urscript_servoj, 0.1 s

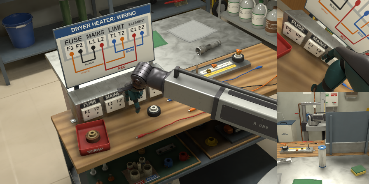R joints -35 98 162 -23 -69 42, 680 376 92, -1 0 -100, 100 -6 -1, 78, tips 15 1 122, 24 94 122, 6 94 123, -9 32 78, -18 32 70. Torso joints 539. Base. Camera -478 804 1000, 77 -30 -57, -42 -90 -9
servoj([-0.6120, 1.7024, 0.162, -0.4066, -1.2070, 0.7263])
rq_move(41)
set_thumb([0.015, 0.001, 0.122])
set_index([0.024, 0.094, 0.122])
set_middle([0.006, 0.094, 0.123])
set_ring([-0.009, 0.032, 0.078])
set_little([-0.018, 0.032, 0.070])
set_torso([0.539])
set_base([0.000, 0.000, 0.0000])

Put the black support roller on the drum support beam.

servoj([-0.5336, 1.7056, 0.137, -0.3502, -1.1683, 0.6123])
rq_move(42)
set_thumb([0.015, 0.000, 0.121])
set_index([0.024, 0.093, 0.122])
set_ring([-0.009, 0.031, 0.078])
set_little([-0.017, 0.032, 0.070])
set_base([0.000, 0.000, -0.0001])
